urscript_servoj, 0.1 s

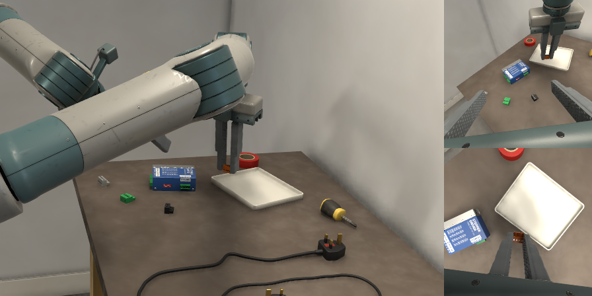R joints -61 141 55 71 114 -76 25, 741 -374 76, 13 1 -99, 0 -100 -1, 19. L joints 117 -22 -90 91 67 -102 113, 531 -267 177, 80 4 -60, 5 -100 0, 128. Torso joints 508. Camera -452 -926 612, 84 40 -35, 45 -89 7
servoj([-1.0574, 2.4691, 0.9606, 1.2445, 1.9877, -1.3350, 0.4307]) # right
rq_move(216) # right
servoj([2.0473, -0.3877, -1.5649, 1.5831, 1.1657, -1.7844, 1.9693]) # left
rq_move(0) # left
set_torso([0.508])

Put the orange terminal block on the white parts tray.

servoj([-1.1389, 2.4963, 0.9632, 1.0662, 1.9919, -1.3232, 0.2970]) # right
rq_move(255) # right
